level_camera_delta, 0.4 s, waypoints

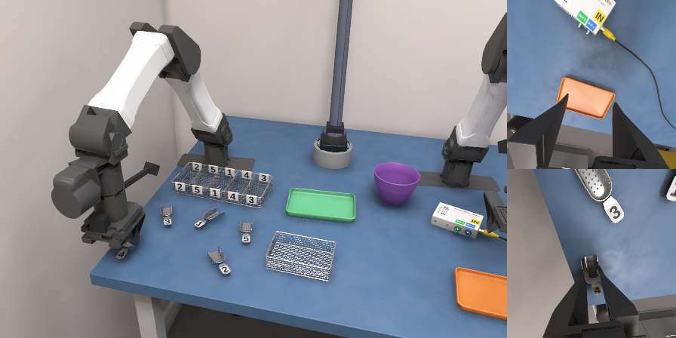R -239 564 695, 0 100 -1, 97 0 -24, 24. L 448 471 612, 0 100 1, 98 1 -18, 75. Camera 580, 0 50 86, 100 -1 0

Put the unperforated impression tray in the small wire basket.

R505481504502496500490
